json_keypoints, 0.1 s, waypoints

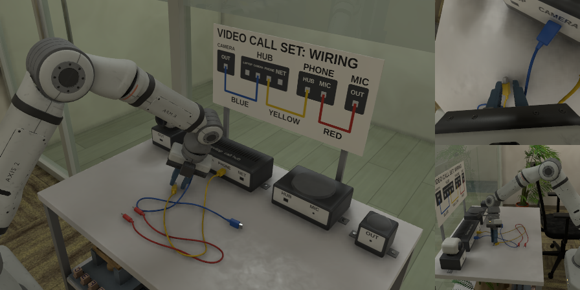R 578 -23 25, -9 41 -91, 62 -69 -37, 21. Base. Camera -12 -707 668, 64 58 -50, 68 -73 1
{"arm": {"points": [588.0, -72.6, 134.2, 565.2, -8.7, 33.1, 590.4, -37.0, 17.8]}, "base": [0.0, 0.0, 0.000]}

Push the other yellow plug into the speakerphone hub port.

{"arm": {"points": [578.9, -79.4, 133.9, 556.6, -15.4, 32.8, 581.6, -43.9, 17.5]}, "base": [-0.1, 0.0, 0.000]}
